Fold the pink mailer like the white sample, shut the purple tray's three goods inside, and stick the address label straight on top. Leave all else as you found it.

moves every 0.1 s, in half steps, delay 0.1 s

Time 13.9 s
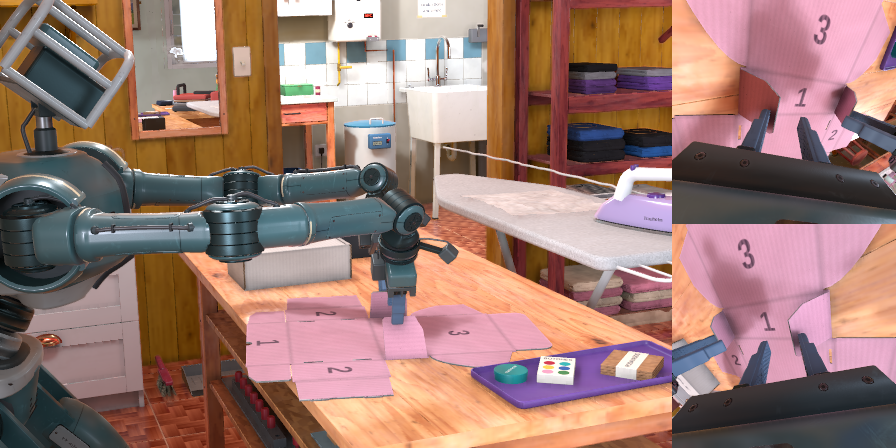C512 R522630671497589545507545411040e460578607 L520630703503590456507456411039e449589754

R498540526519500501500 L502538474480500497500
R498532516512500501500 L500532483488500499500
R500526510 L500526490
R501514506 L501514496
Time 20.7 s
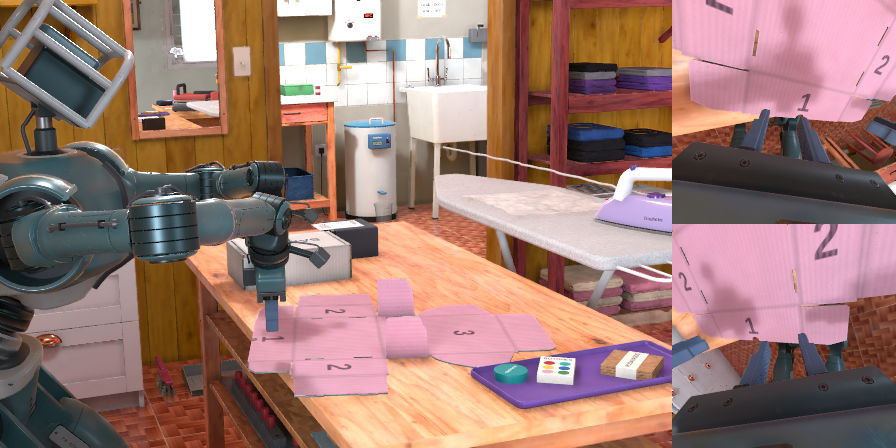C512 R469628660497591541507541409040e442568568 L466628704503594465508465407039e428591787

R497532548522500501500 L503532452471500499500
R495538536519500501500 L502536464474500498500
R498538526514500501500 L502536474480500497500
R499534514510500500500 L502532484488500499500
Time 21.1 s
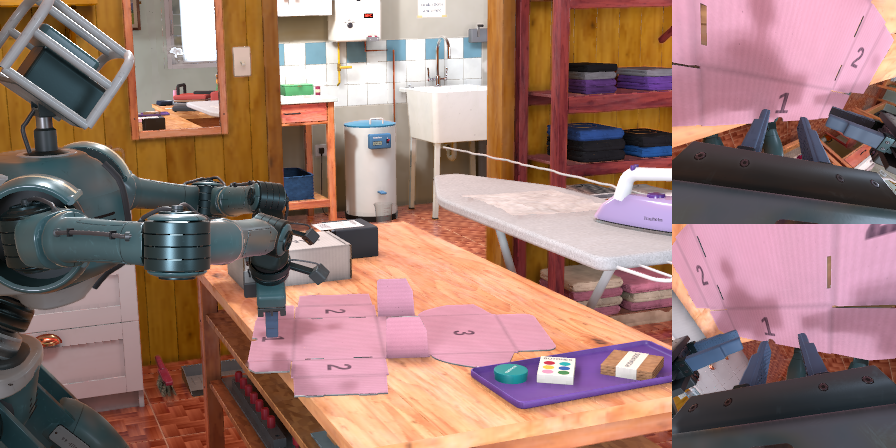C512 R468634670496584554507554416040e445575571 L467634694504585447507447416039e426599786

R500526510e505506506 L500526490
R499514504e504500505 L501514496
R500500500496500499500 L500502500503500500500
R500482493483500500500 L500482507516500502500
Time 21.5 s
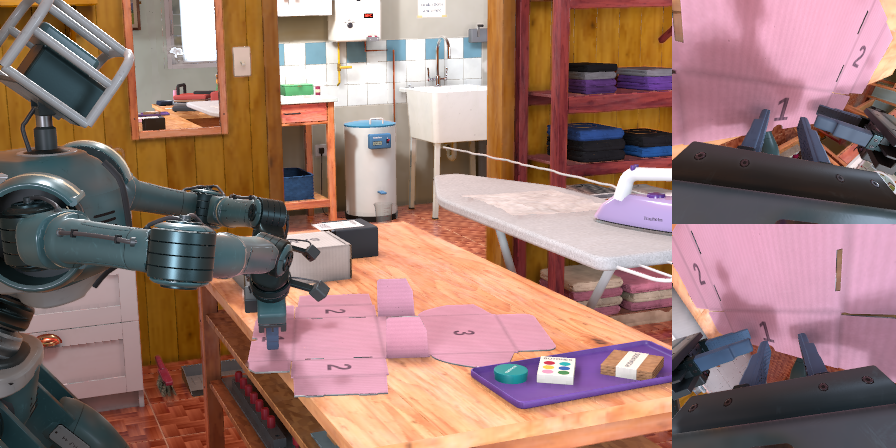C512 R468639673496582558507558419040e446577572 L467640691505582443506443418039e425603786

R502462484471500499500 L500462517530500503500
R503454465464500498500 L498454536539500501500e535444483
R502454450462500497500 L496454552539500501500e524440491
R504464438462500497500 L495466561536500502500e510448503
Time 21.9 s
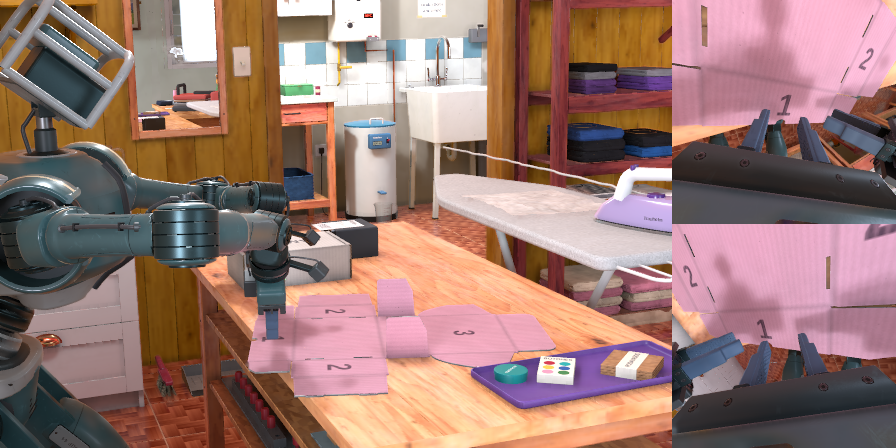C512 R468633669496591542507542410040e447570575 L467633695503591458507458409039e431596783

R504476438467500498500 L496478559533500502500e506462502
R503472455480500500500 L498472543520500503500
R501462478493500500500 L499460522
R500470493 L500470507
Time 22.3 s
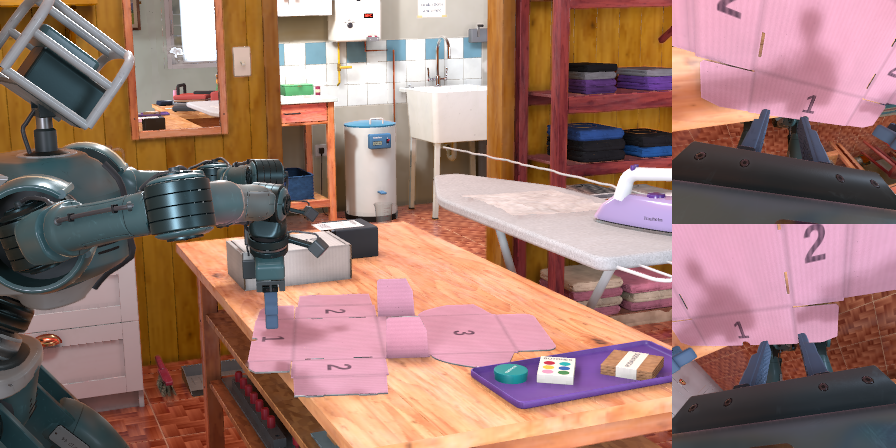C512 R469626658498598522508522403040e445561575 L466626706502598479508479403039e432587784

hold
L500500500
hold
hold
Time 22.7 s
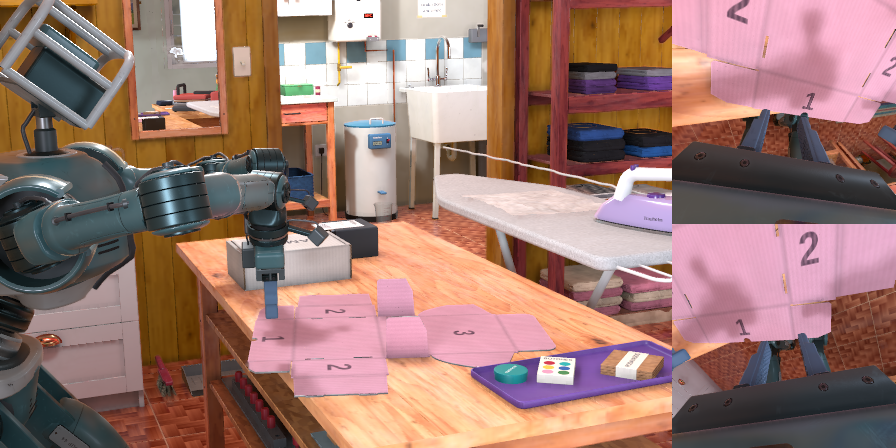C512 R469622657499598521508521403040e444560574 L466623707502598479508479403039e432586784

R500526473494504501500 L506524539506502499500
R502550447490506500500 L512546581508506499500
R503562435490508500500e481518469 L514558600509508502500
R504558438491506498500 L514556595509506502500
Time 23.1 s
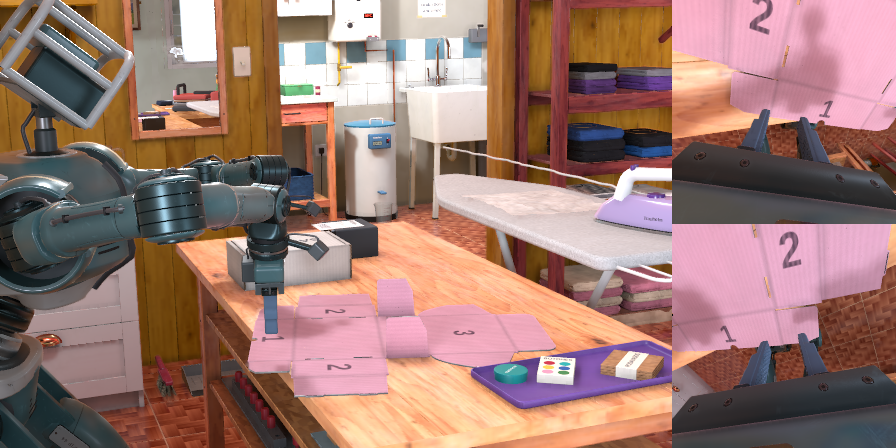C512 R469627651499598518505518402040e443562572 L467627715502598482506482402039e428587788

R502550454493504500500 L510552577507504500500
R501540476494502501500 L507546555506504499500
R500530493 L503540530
R500526500 L503536510
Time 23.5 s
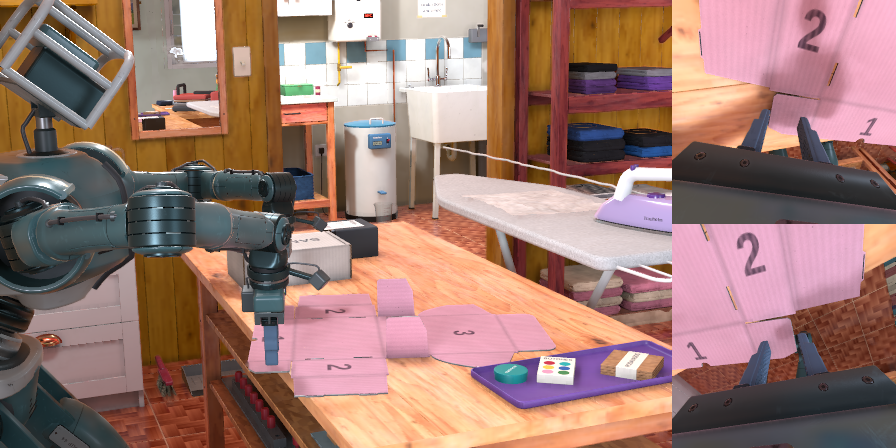C512 R470639642499599512502512401040e441565568 L469639733500599487502487401039e419590795

R500528500 L502532501
R500526500 L501530498
R500516500 L500520500
hold
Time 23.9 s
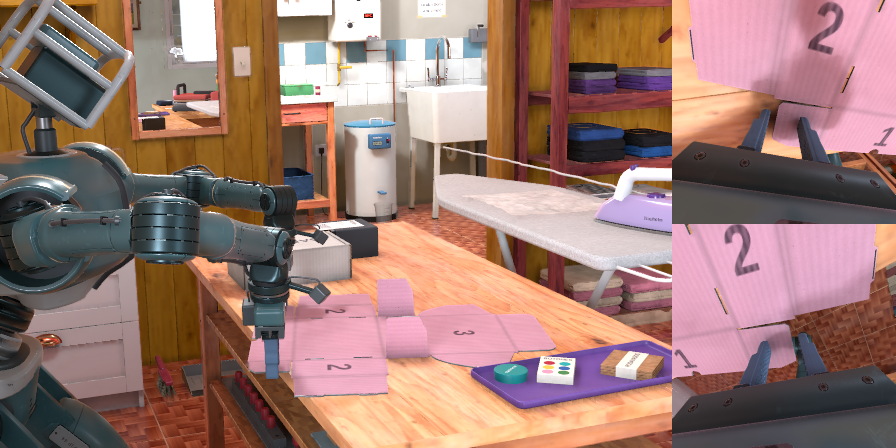C512 R470644642499599512502512401040e442568568 L469645733501599488502488401039e418593795

hold
hold
R500500507 L500506493
R499502514 L500502487
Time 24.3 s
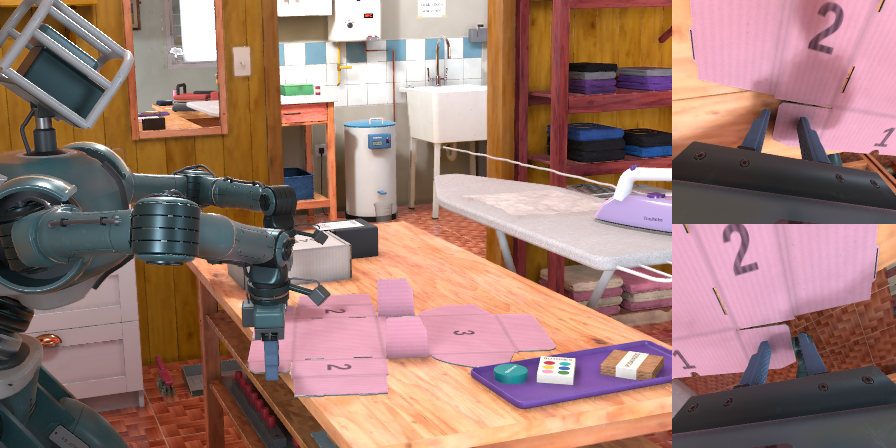C512 R470644642500599512502512401040e442568568 L469645733501599488502488401039e418593795

R500502517 L500502483
R502502514 L500502480
R501500508
R500500507 L498500489
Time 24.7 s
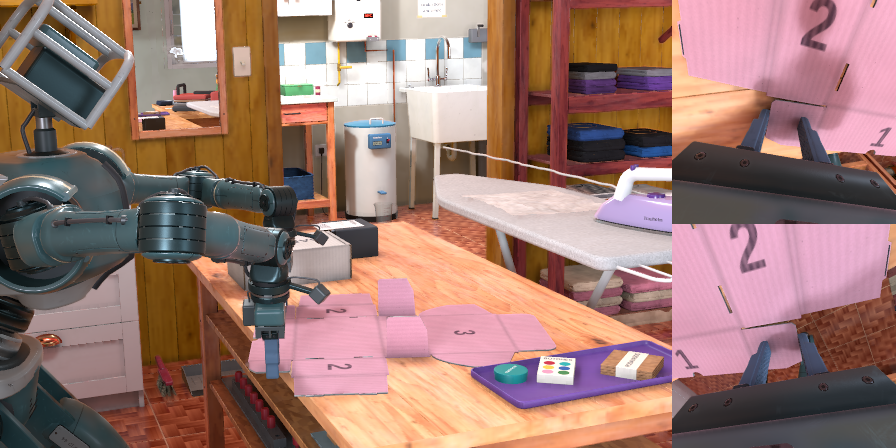C512 R470645644500599512502512401040e444568570 L469645732500599489502489401041e419593794

L498496489
R498500506503500500500 L498488489
L500476487e507484498
L500468483
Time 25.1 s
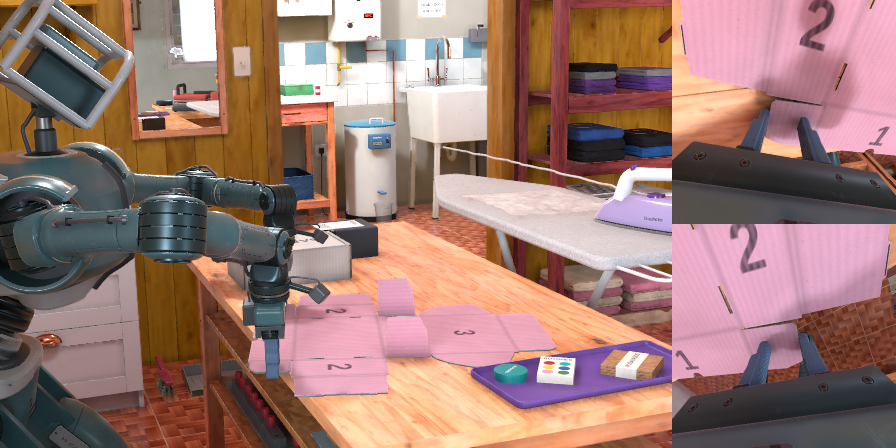C512 R470645644500599511502511401040e444568571 L469644731500599489502489401040e420593794

R501500506 L499462477
R500500503 L499462477497502500500
R500500497 L500488497
R499502492 L499522524
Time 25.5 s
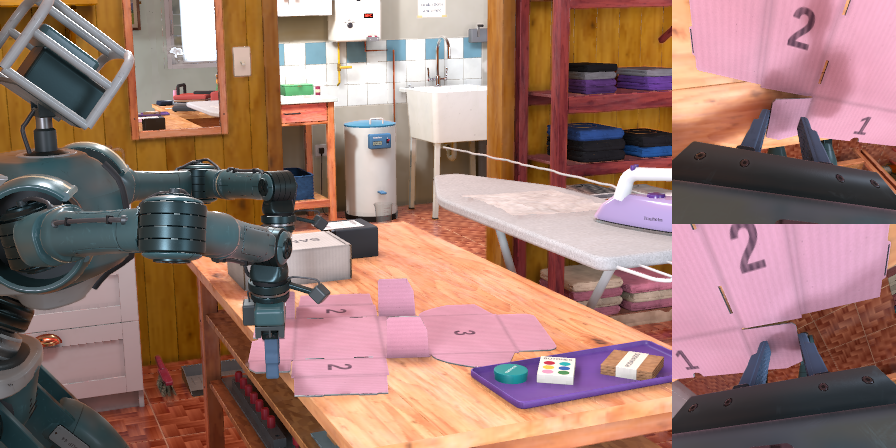C512 R470645644500599512502512401040e444568570 L469636729500599489502489401040e422589793

R499502492 L499542529
L498544516
L499530504
hold
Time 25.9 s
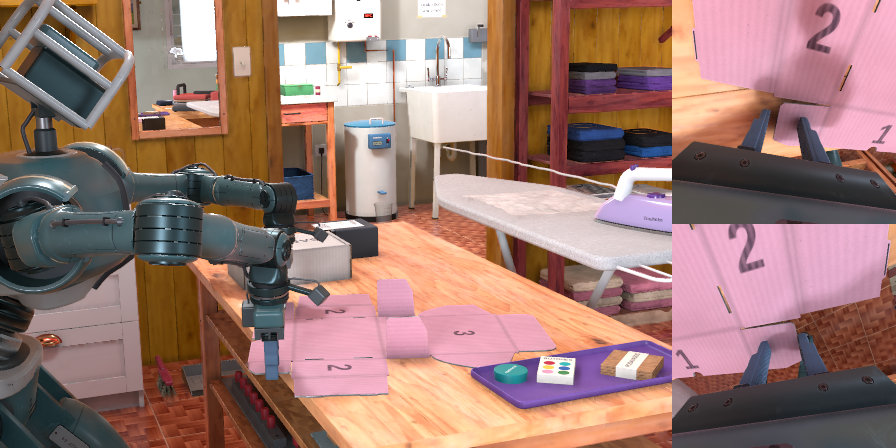C512 R470645643500599512502513401040e443569569 L469645733500599488502488401039e418592795

hold
R502500501 L500500490
R502500504 L501500481
R501500508 L500500480
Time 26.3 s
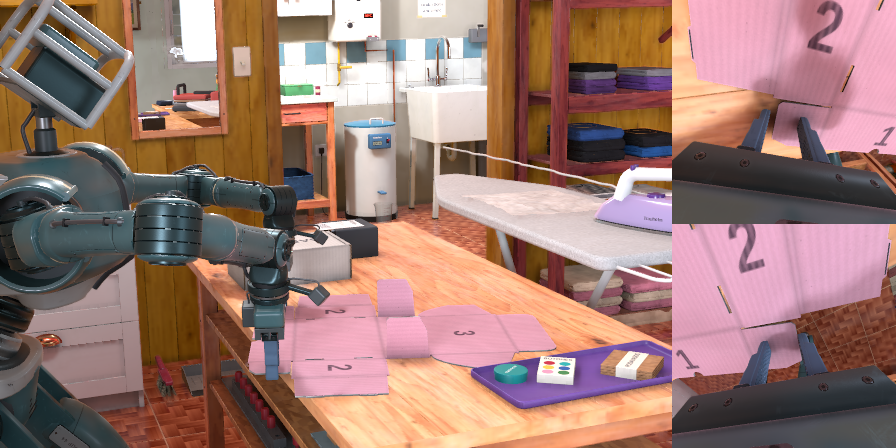C512 R470645643500599512502512401040e443569569 L469645732500599488502488401039e419592795

R500498510 L501498486
R499488512 L500488490
R499476514e502484507 L500476487
R500462520e503476510 L499462482
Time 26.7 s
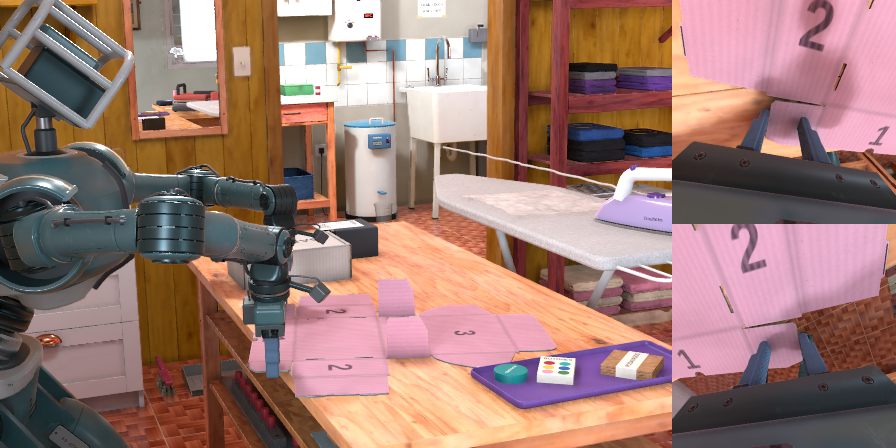C512 R470644644500599511501511401041e443568570 L469644731500599489502489401040e420592793

R499456524 L499456474
R499454534 L499456464
R501458543 L498458456496500499500
R502462551513500500500 L499462447487500500500
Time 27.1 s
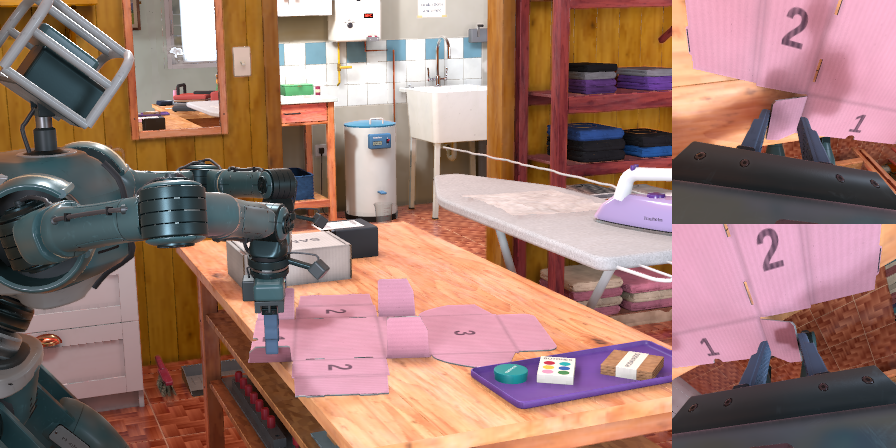C512 R470634649500599512502512401040e444563572 L469635726500599489502489401040e423589792

R500464557523500499500 L500464443477500501500
R499474559530500500500 L501474441470500500500
R499484562530500500500 L500486440470500500500
R500498560530500500500e506518502 L501498438470500500500
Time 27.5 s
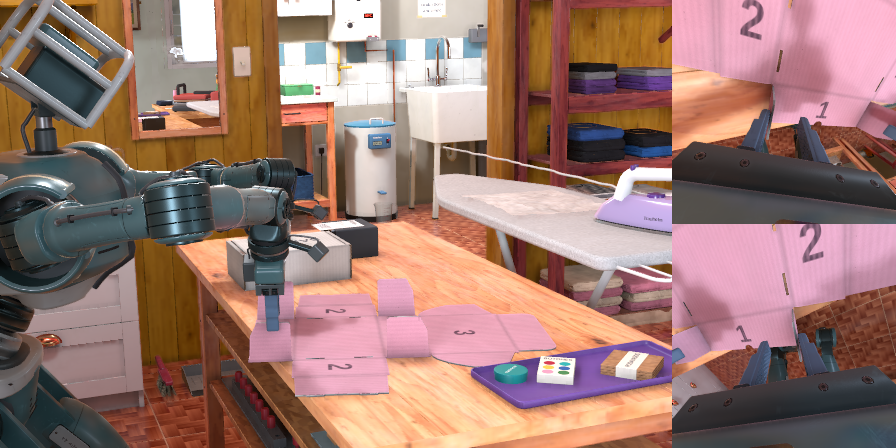C512 R469628659500597525502525403040e446563575 L470628715501597476502476403040e427590789

R500510560530500500500e508524503 L500510440470502500500
R500524554530500500500e506534502 L500522446470500500500e493528500
R499532549529500501500 L500532453471500499500e489530502
R500538537524500501500 L500538463476500499500
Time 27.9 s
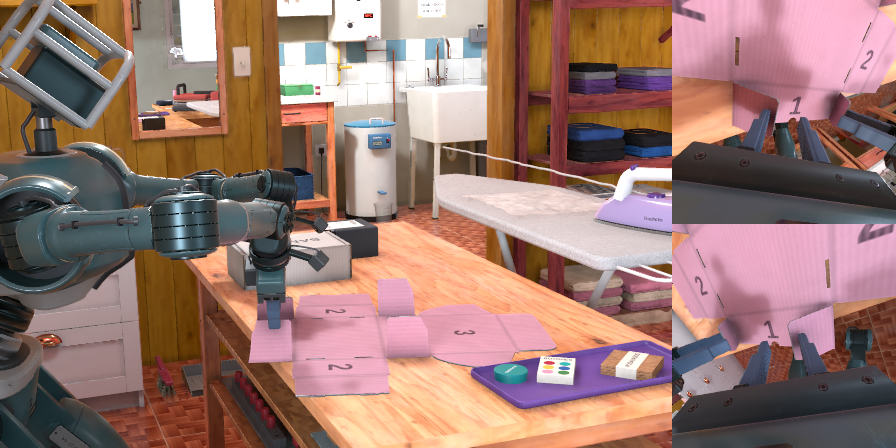C512 R469631672499588547502547412040e447568576 L470631702501588453502453412039e427595788

R500538527520500500500 L499538474480500500500
R499534514513500500500 L500534483487500500500
R500526507 L500526490
R499514504
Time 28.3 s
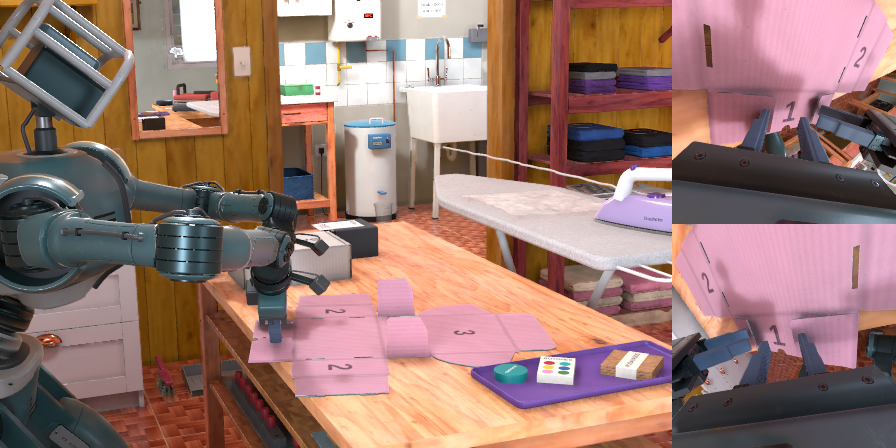C512 R469638677499582557501557418040e448576575 L470638697501582443502443418039e424601788

R499502502497500500500 L500502500503500500500
R501486496484500501500 L500486507514500501500
R502466484470500500500 L500466517530500500500
R501452466463500500500 L501452536538500499500
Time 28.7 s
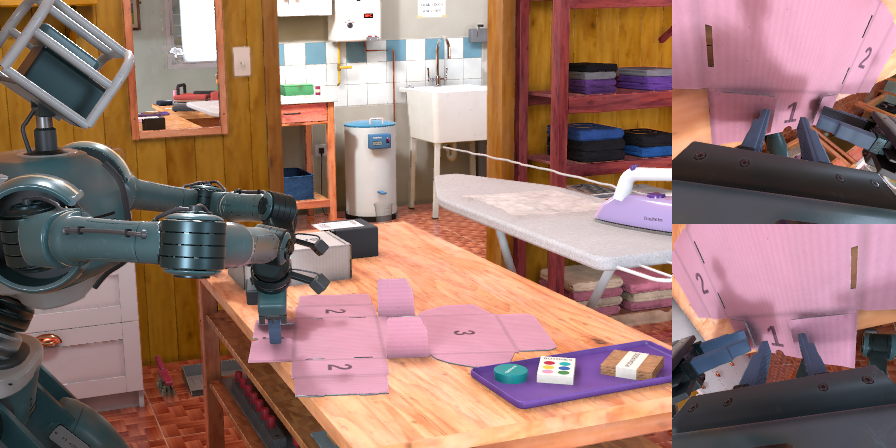C512 R469637677499586551501551414039e449575577 L470637697501586449502449414039e425601787

R500452450461500499500 L500454550540500500500
R501464438463500500500 L500466560537500500500
R501476438467500501500e490458503 L500476560532500501500
R501472458480500500500 L500470544520500500500
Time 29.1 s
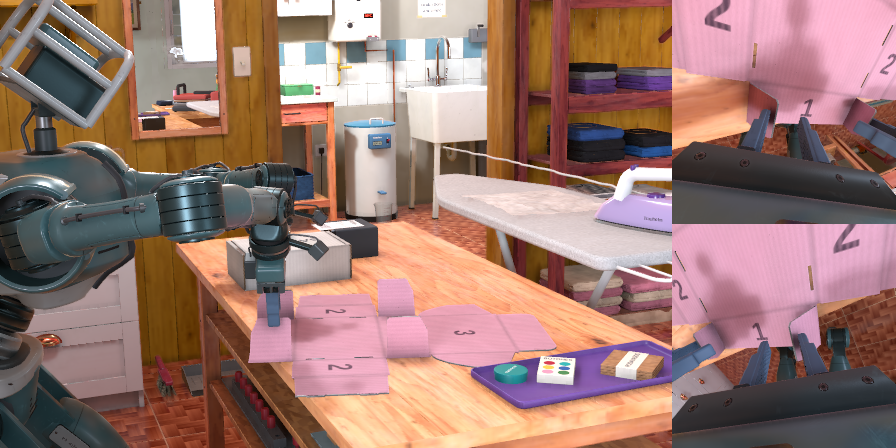C512 R469628666500596526501527404040e449564580 L470629708501597474502474404039e430591785

R500460480 L499460522
R500470493 L500470507
hold
hold
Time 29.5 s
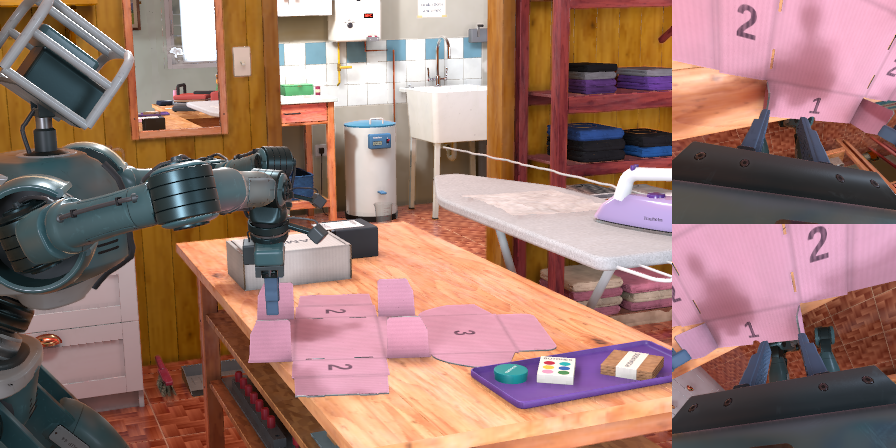C512 R469622662500598521502521402040e447559579 L469622712501598479502479402039e430586786

hold
hold
hold
R490500497497500500461 L521504481506514499540
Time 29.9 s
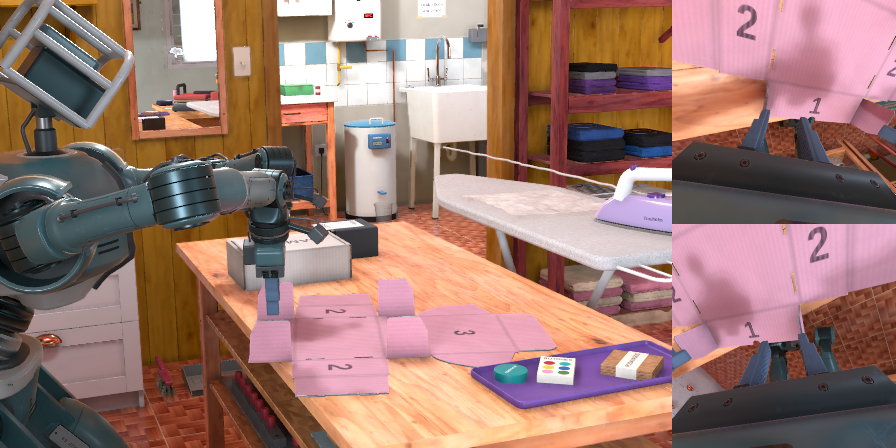C512 R470622662500598521502521402040e447559579 L469623712501598479502479402039e430586786

R480502493 L543506462510530497540e545490449
R479502492497500500500 L551508451511536496538
R478502493497500500500 L552510454512536494500
R476500495496500499500 L549512457512536494500
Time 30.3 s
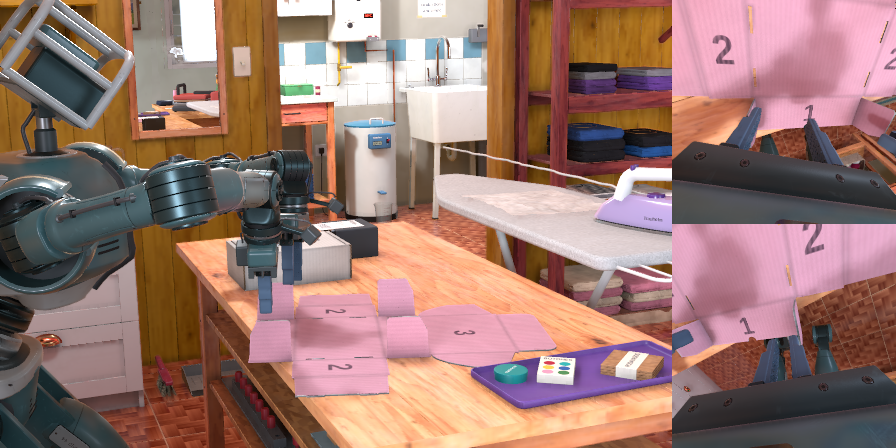C512 R466623660500598519501519402012e446558578 L478624705499599486482486403066e438585777

R476502492496500499500 L548514458511536496500
R476502492 L545524463508536496500
R476502492496500502500 L539534467508536496500
R478502493494500501500 L533546475508536496500
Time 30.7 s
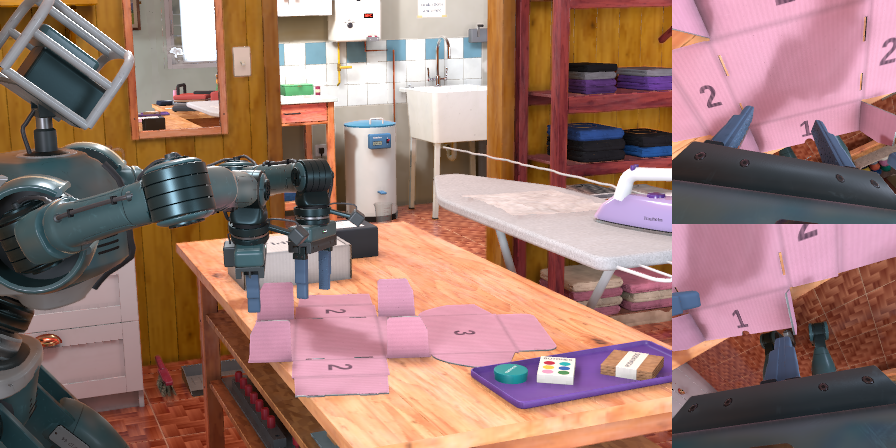C512 R461623659500599516502516401000e445557577 L488628697499600494456494410082e446584763

R478502493 L530554480507536498500
R478504493497498500500e496490499 L526556482506534499500
R480508493497500500500 L522552484506530499500
R486524495497500500500 L514546491504518498500
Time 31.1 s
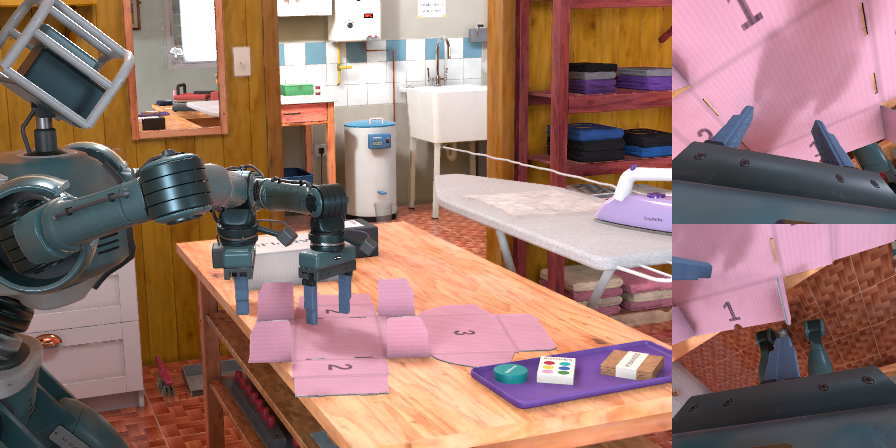C512 R457623658500599514502514401000e445556577 L493638693499600499437498422082e449588754

R492540497 L505542496501508498500
R498556499 L501538498
R503558500 L500534500
R513540500 L499534502
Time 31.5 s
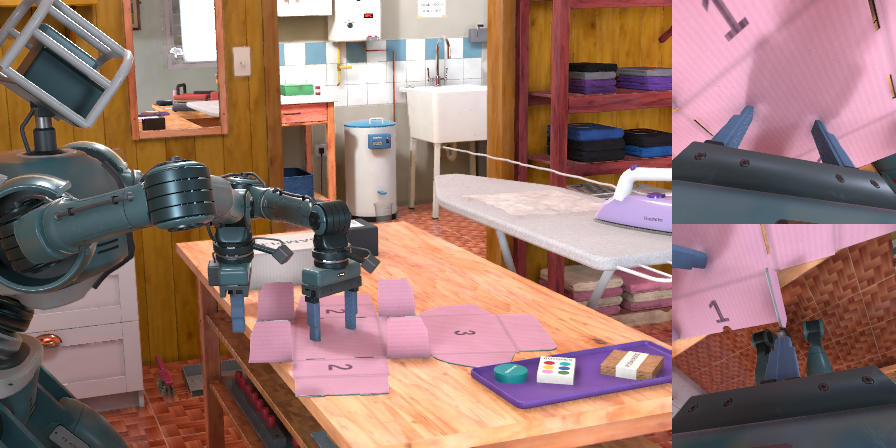C512 R455633657500599512502512401000e446559577 L495645692501600500430501428082e449591751

R524512501
R529486501
R532470501
R537466500
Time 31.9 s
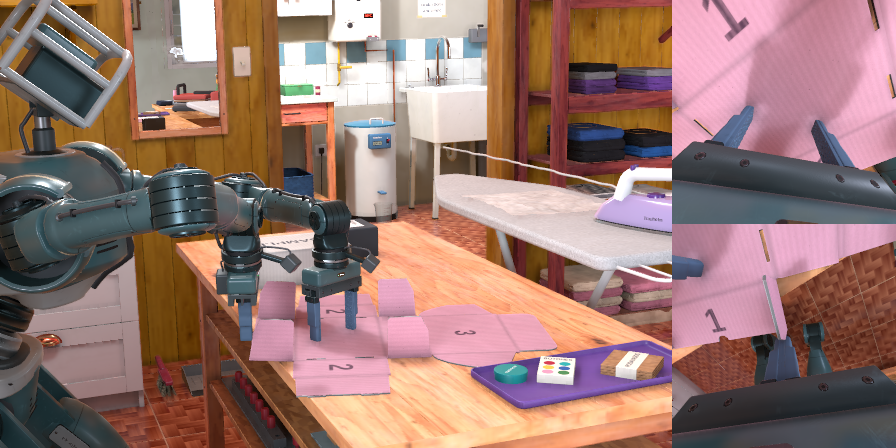C512 R458634657500599512502512401000e447561578 L496645692501600500431501428082e449591751

R542470501e498484506 L496534502
R549474501
R553478502
R556486502
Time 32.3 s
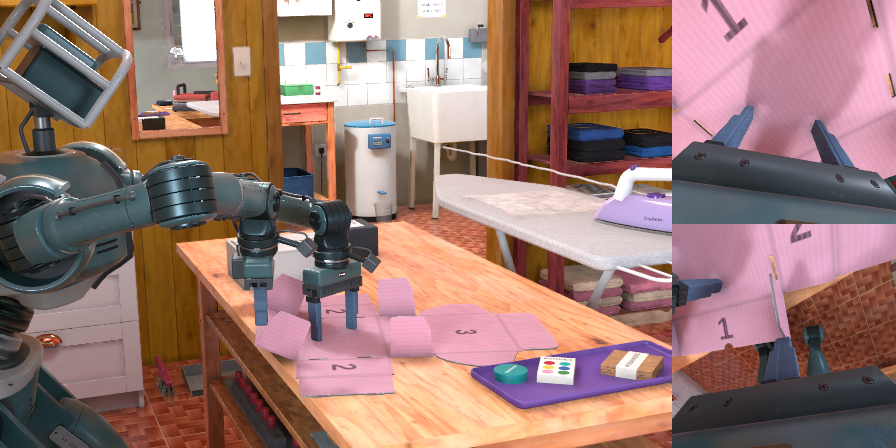C512 R466627657499599512502512401000e447559579 L496645692501600500431501427081e449591751

R558494503
R560502502
R560512502
R560520502
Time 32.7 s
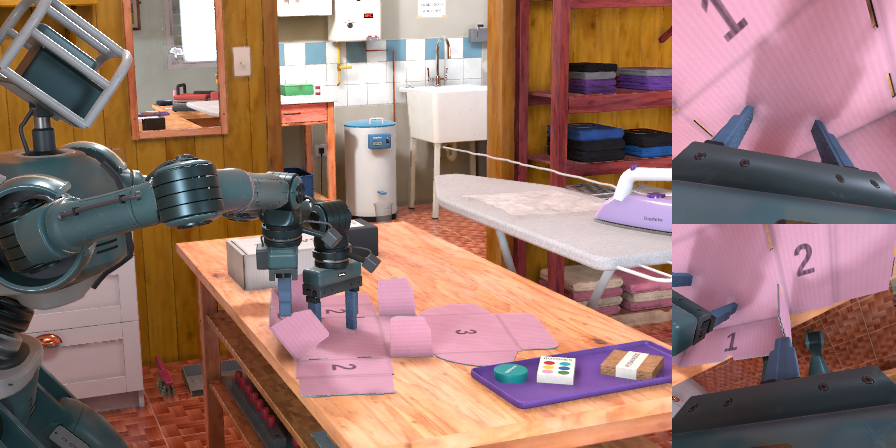C512 R476625658499599513502513401000e448559581 L496645692501600500431501427081e449591751

R554526500498500499500
R536526499
hold
hold
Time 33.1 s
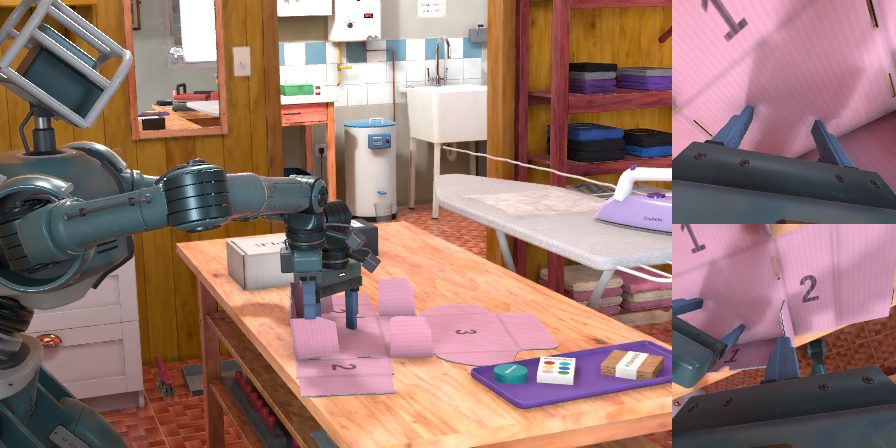C512 R485626658501599513502513401000e451561585 L496645692501600500431501427081e449591751

hold
R498496499e497490500
R500480497e496482502
R506466499
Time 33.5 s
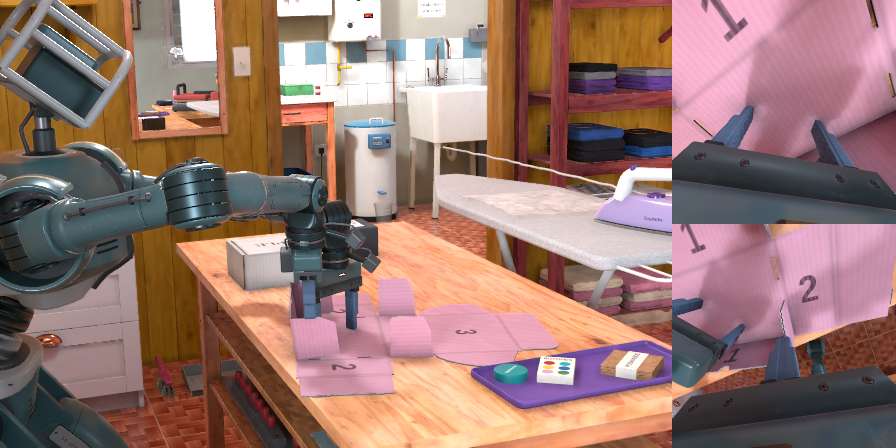C512 R485625658501599512502512401000e451561585 L496645692501600500431501427081e449591751

R519466501500500500500
R553480502500500493500
R589496501500500487500
R606506501499500484500
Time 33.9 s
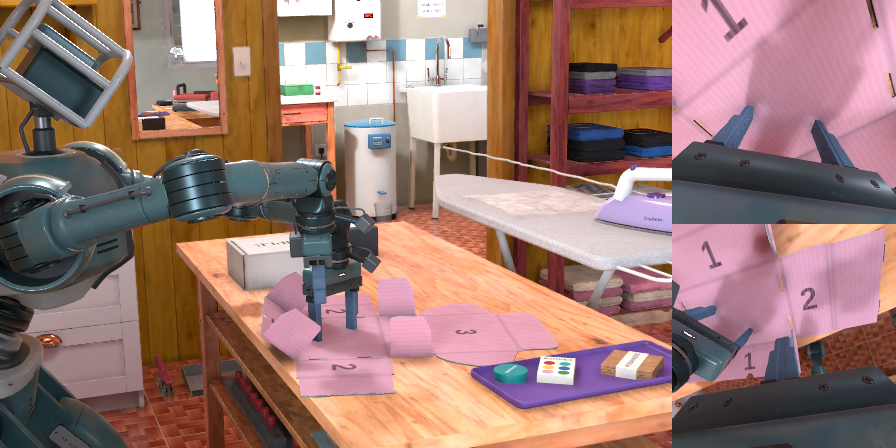C512 R490620658502599512502512401000e451558587 L496645692501600500431501427081e449591751

R610506502500502483500
R612506500501502481500
R612506500500500483500e519514551
R612506500500500483500
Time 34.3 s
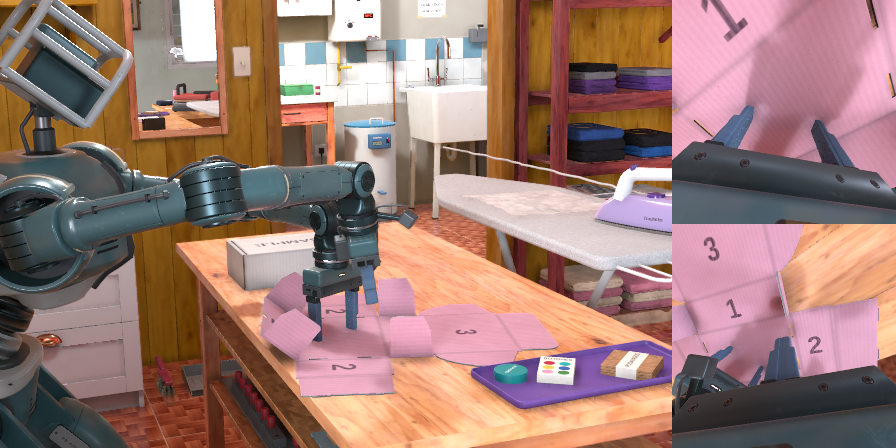C512 R512620659514598512503512401000e455562595 L496645692501600500431501427081e449591751

R612508500500502483500
R606512501500502483500
R595516503500500483500
R563534502500500487500
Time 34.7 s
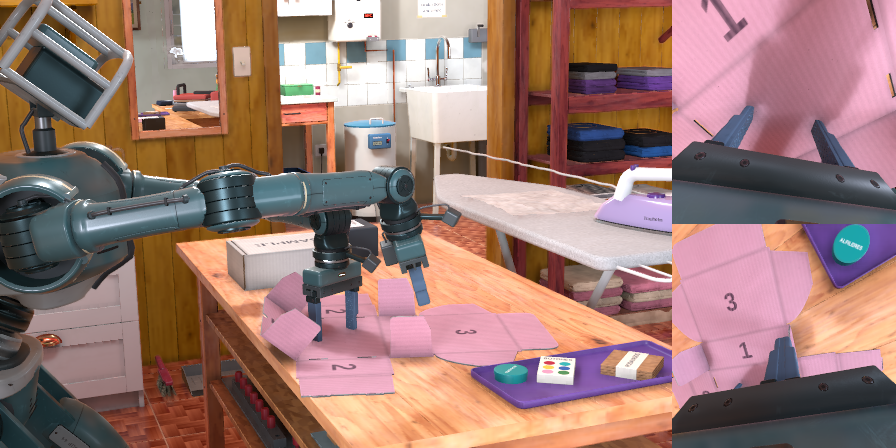C512 R536622659526596513503512401000e459567609 L496645692501600500431501427081e449591751

R532552501
R510566500500500497500
R500566500
R488544499
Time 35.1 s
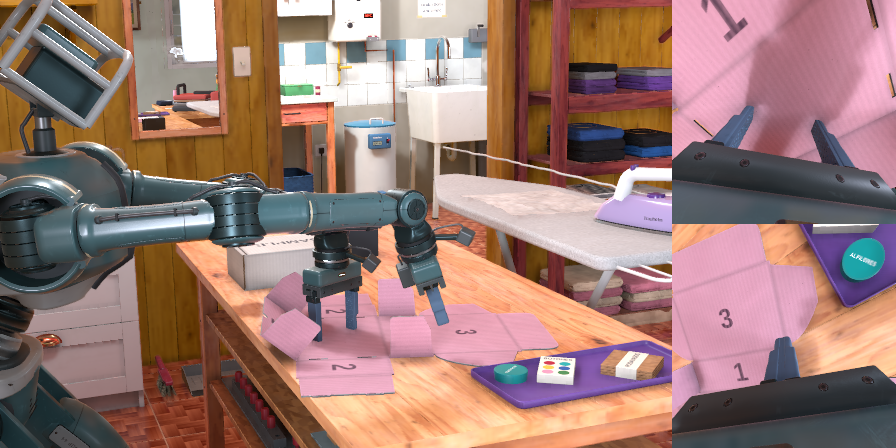C512 R542632659530594513504512401000e460574615 L496645692501600500431501427081e449591751

R480516500
R478492499
R476482499
R472476501
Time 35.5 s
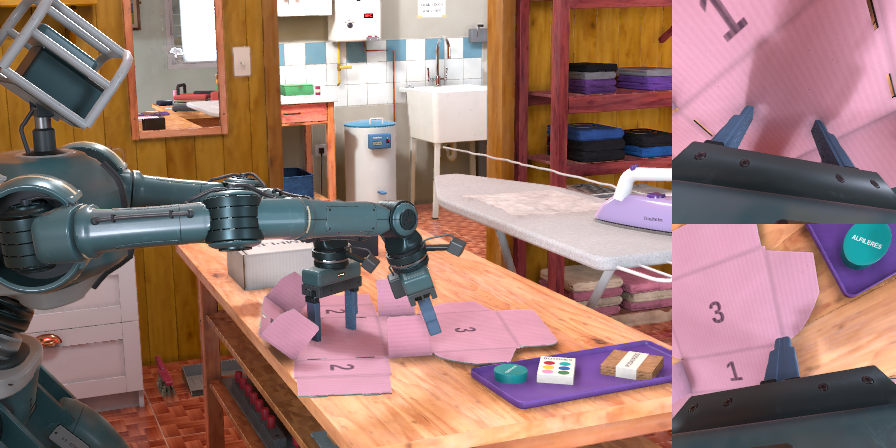C512 R538634659531594513504512401000e460574610 L496645691501600500431501428082e449591751

R467474501
R466476502
R464478501
R459486502e489472472
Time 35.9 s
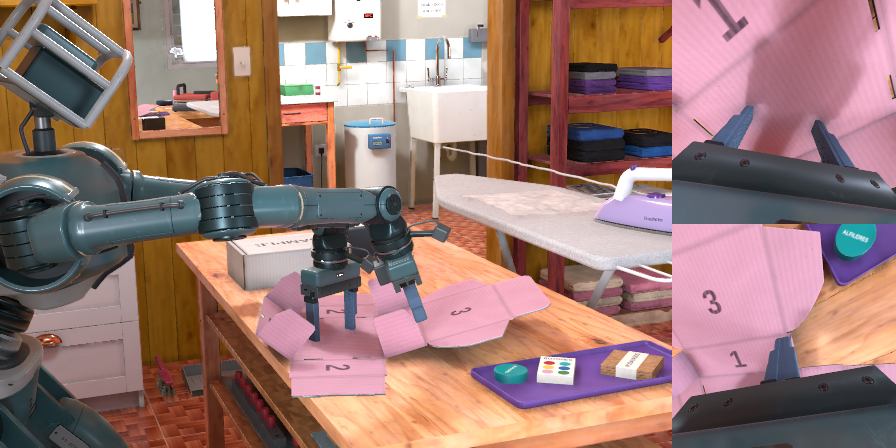C512 R532628659532594513504512401000e458569603 L495645691501600500429501429082e449591751

R457488501
R453496500
R452502502
R450510500
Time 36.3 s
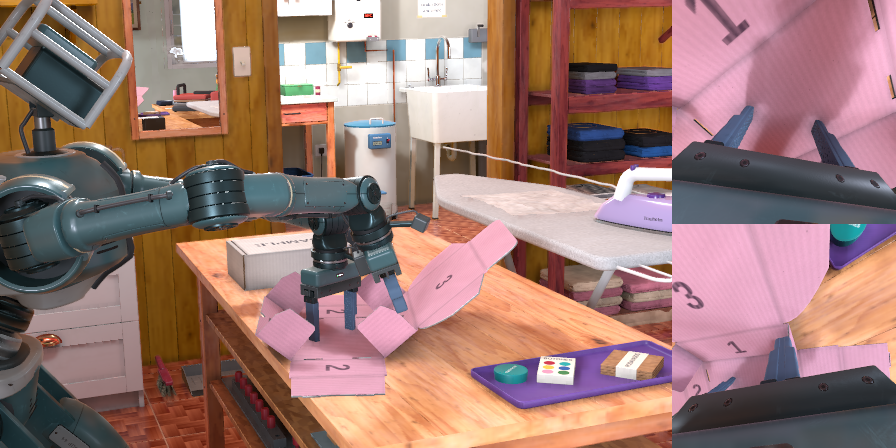C512 R523624659533594513504512401000e456563597 L495645691501600500429501429082e449591751

R450518500
R456522500
R466526499
R474528498
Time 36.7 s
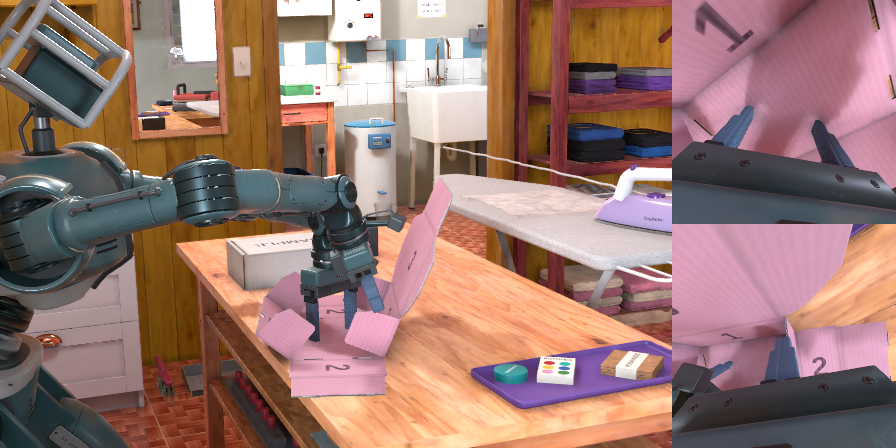C512 R514624659533594513504512401000e453560591 L495645691501600500429501429082e449591751

R480528497
R488528496
R495526496
hold
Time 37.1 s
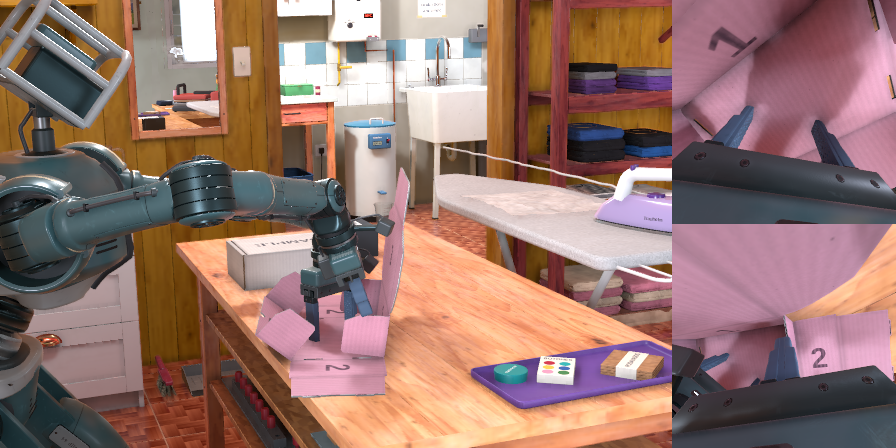C512 R509625659532594513505512401000e453560589 L495645691501600500429501429082e449591751

hold
hold
L501520506e498498506
L501506506
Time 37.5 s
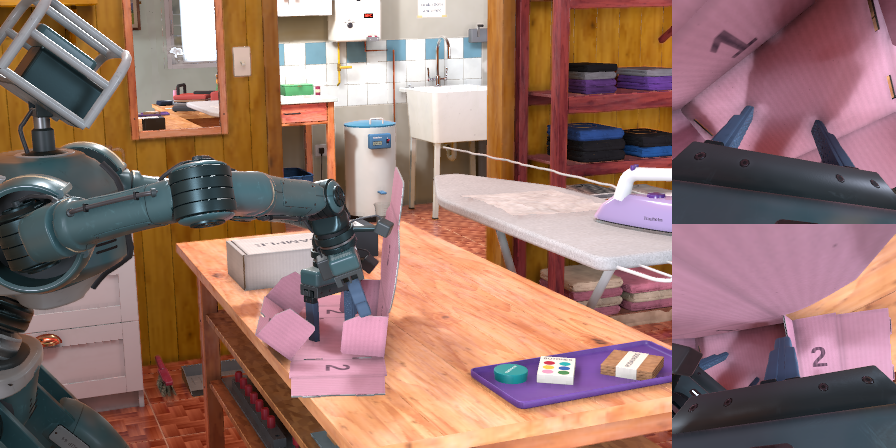C512 R509626659532594513505512401000e452560589 L495645691501600500429501429082e449591751

L500486513499506502500
L499468522497516500500
L497450528494526498500
L495448531494532498500
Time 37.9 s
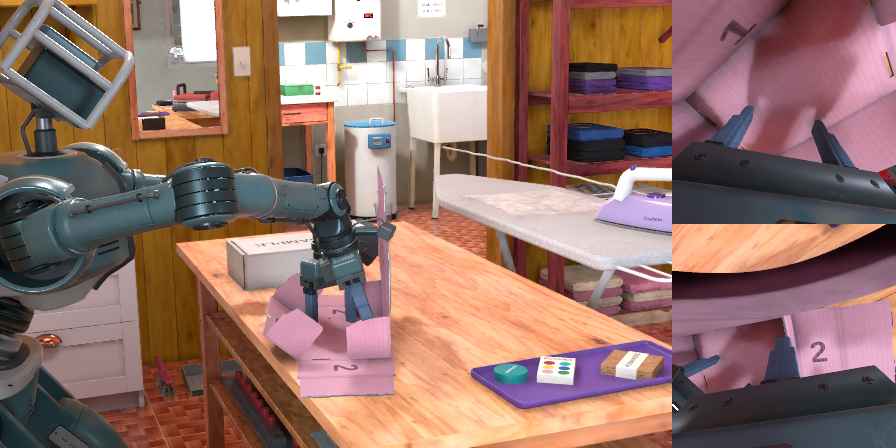C512 R510627658531594513504512401000e453561589 L495641694501600499424500435082e449589754

L496448532492534497500
L496450532493536500500
L496450532493536500500
L493450532494536498500
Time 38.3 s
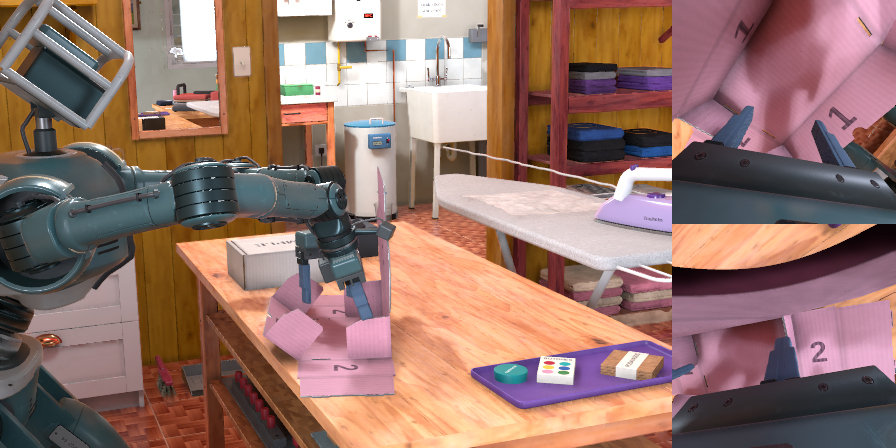C512 R510627658531594513504512401000e453561589 L494631700501600494412498453082e447585762

L488454533492534497500
L479462539494534498500
L458474546492534497500
L439488552492534497500e453498574
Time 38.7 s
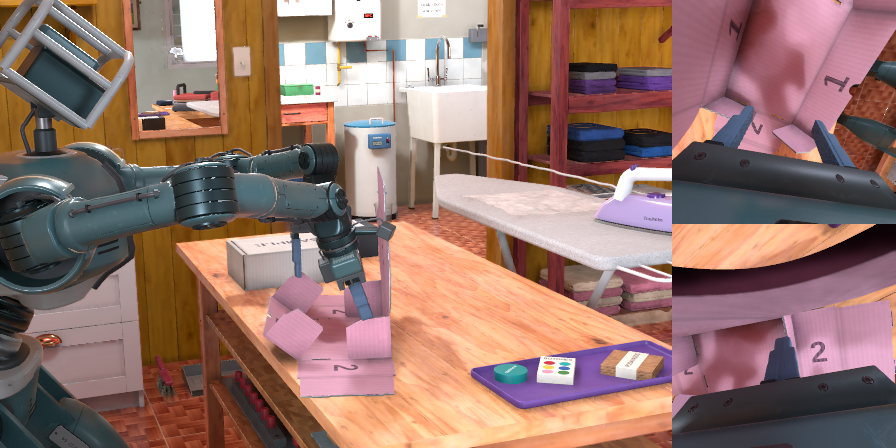C512 R510627658531594513504512401000e453561589 L490620709501599488402499481082e443582770

Re500498503 L436506550494528498500
L449520539496520499500
L472536521496512499500
L492546507
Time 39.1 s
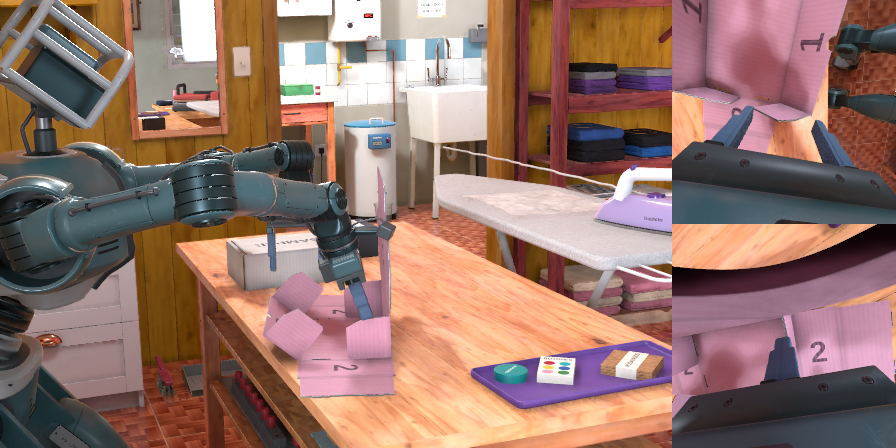C512 R510627658531594513504512401000e452560589 L478622718501599483400501499082e433582784

R500510500500500503500 L513530500
L526508499
L538494499
L548490498
